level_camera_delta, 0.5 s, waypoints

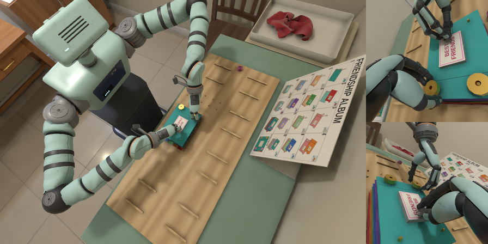R -119 685 240, 26 88 41, 89 -38 25, 0, tips 12 35 103, 19 42 105, 3 41 105. L -35 690 308, 0 100 1, -5 -1 100, 31, tips 13 -17 104, 18 -61 106, 3 -60 105. Base. Camera 1551, -12 93 36, 99 13 0

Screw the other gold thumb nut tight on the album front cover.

R500502500500500501500t501503500i499497499m500499500 L500500498500384500498t500498500i500505499m500501500 B500500500
